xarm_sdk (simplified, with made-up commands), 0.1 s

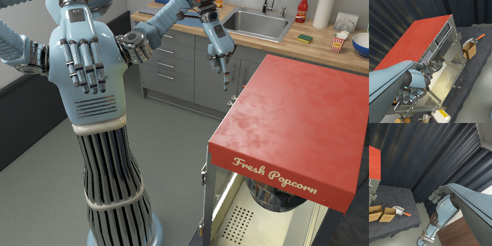R 432 22 1641, 0 0 -100, 100 0 0, 108, tips 16 23 126, 25 155 127, 7 155 127, -11 156 122, -28 156 103. L 261 410 1475, -33 -14 -93, -86 -36 36, 0, tips 34 -119 85, 32 -167 127, 6 -62 69, -9 -58 63, -22 -57 57. Camera 1165 23 2080, -72 22 -65, 30 95 0
right.set_servo_cartesian([431.9, 22.5, 1640.6, -179.9, 0.0, 90.0])
right.set_gripper_position(850)
right.move_thumb(16.1, 22.8, 126.3)
right.move_index(24.9, 155.3, 127.3)
right.move_middle(6.5, 155.1, 127.3)
right.move_ring(-11.4, 155.8, 122.5)
right.move_little(-28.0, 155.9, 103.0)
left.set_servo_cartesian([260.9, 409.6, 1474.7, 158.9, 0.1, -67.3])
left.set_gripper_position(0)
left.move_thumb(34.0, -119.2, 85.5)
left.move_index(31.9, -167.1, 126.6)
left.move_middle(6.3, -62.4, 68.6)
left.move_ring(-9.1, -58.2, 62.7)
left.move_little(-21.6, -57.3, 56.7)

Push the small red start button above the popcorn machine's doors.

right.set_servo_cartesian([432.1, 22.2, 1640.7, -179.9, -0.1, 90.0])
left.set_servo_cartesian([245.7, 432.1, 1475.2, 160.8, 1.3, -63.8])
left.move_thumb(34.6, -119.6, 85.9)
left.move_index(31.4, -166.9, 126.8)
left.move_middle(6.3, -62.4, 68.5)
left.move_ring(-9.2, -58.4, 62.5)
left.move_little(-21.3, -57.2, 56.6)
